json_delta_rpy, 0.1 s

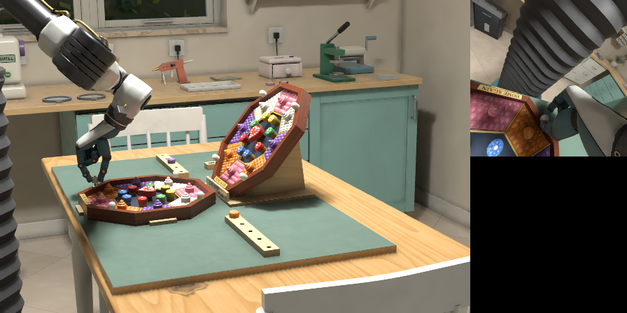R 188 -319 849, 0 0 -100, -34 94 0, 4, tips 15 32 124, 17 57 125, 7 45 63, -10 43 56, -22 42 51. Base. Camera -1392 -1274 1331, 91 34 -24, 35 -94 -2

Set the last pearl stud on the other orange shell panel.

{"arm": {"position": {"x": -0.5, "y": -0.3, "z": -2.7}, "grip": 0.00}}
